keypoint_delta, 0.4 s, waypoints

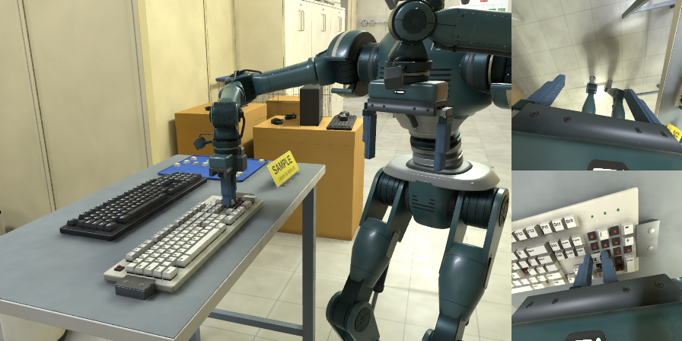R -76 377 1069, 0 100 0, 36 0 93, 17. L 233 191 725, 0 100 0, -72 0 70, 110. Base. Camera 419, -1 28 96, 100 3 0

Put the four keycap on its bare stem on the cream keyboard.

R500502501495500485505500513 B500500500
